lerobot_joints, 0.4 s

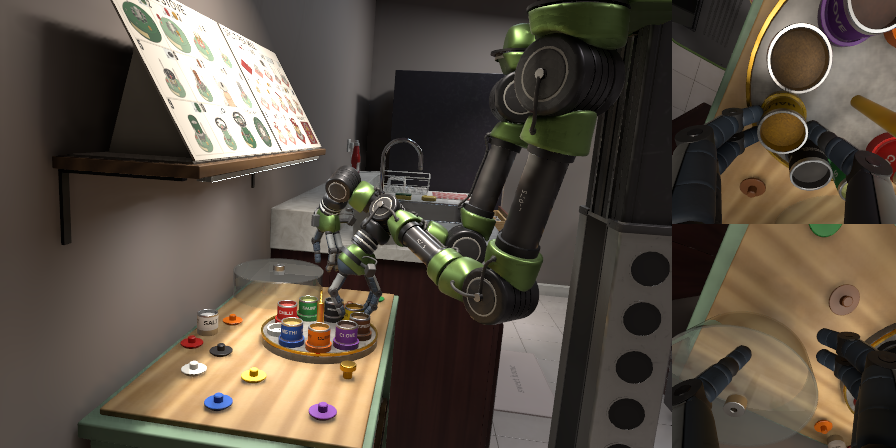R joints 0 8 112 -30 -91 -138, 531 -278 119, 0 -1 -100, -64 77 -1, 65, tips 0 -42 145, 12 40 146, -12 40 147. L joints -49 7 104 -39 -96 -116, 420 -62 69, 0 0 -100, 90 43 0, 40, tips 0 29 145, 12 -28 147, -12 -28 146. Torso joints 651. Base. Camera 294 1088 477, 15 -97 -18, -99 -16 5
{"right_j1.pos": 0.1, "right_j2.pos": 7.5, "right_j3.pos": 112.2, "right_j4.pos": -30.0, "right_j5.pos": -91.0, "right_j6.pos": -138.2, "right_grip.pos": 51, "right_thumb_x.pos": 0.0, "right_thumb_y.pos": -41.6, "right_thumb_z.pos": 145.1, "right_index_x.pos": 11.5, "right_index_y.pos": 40.1, "right_index_z.pos": 146.5, "right_middle_x.pos": -11.5, "right_middle_y.pos": 40.0, "right_middle_z.pos": 146.8, "left_j1.pos": -48.9, "left_j2.pos": 6.9, "left_j3.pos": 104.3, "left_j4.pos": -38.7, "left_j5.pos": -96.3, "left_j6.pos": -115.6, "left_grip.pos": 31, "left_thumb_x.pos": 0.0, "left_thumb_y.pos": 28.7, "left_thumb_z.pos": 145.3, "left_index_x.pos": 11.5, "left_index_y.pos": -28.3, "left_index_z.pos": 146.7, "left_middle_x.pos": -11.5, "left_middle_y.pos": -27.8, "left_middle_z.pos": 146.4, "t1.pos": 650.6, "forward.pos": 0.0, "left.pos": 0.0, "turn_left.pos": 0.0}

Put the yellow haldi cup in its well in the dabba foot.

{"right_j1.pos": 0.1, "right_j2.pos": 7.5, "right_j3.pos": 112.3, "right_j4.pos": -30.0, "right_j5.pos": -91.0, "right_j6.pos": -138.2, "right_grip.pos": 52, "right_thumb_x.pos": 0.0, "right_thumb_y.pos": -41.9, "right_thumb_z.pos": 145.1, "right_index_x.pos": 11.5, "right_index_y.pos": 41.0, "right_index_z.pos": 146.5, "right_middle_x.pos": -11.5, "right_middle_y.pos": 40.3, "right_middle_z.pos": 146.8, "left_j1.pos": -48.5, "left_j2.pos": 7.9, "left_j3.pos": 106.9, "left_j4.pos": -39.0, "left_j5.pos": -98.9, "left_j6.pos": -118.1, "left_grip.pos": 41, "left_thumb_x.pos": 0.0, "left_thumb_y.pos": 37.7, "left_thumb_z.pos": 145.3, "left_index_x.pos": 11.5, "left_index_y.pos": -36.7, "left_index_z.pos": 146.7, "left_middle_x.pos": -11.5, "left_middle_y.pos": -36.2, "left_middle_z.pos": 146.4, "t1.pos": 650.6, "forward.pos": 0.2, "left.pos": 0.0, "turn_left.pos": 0.0}
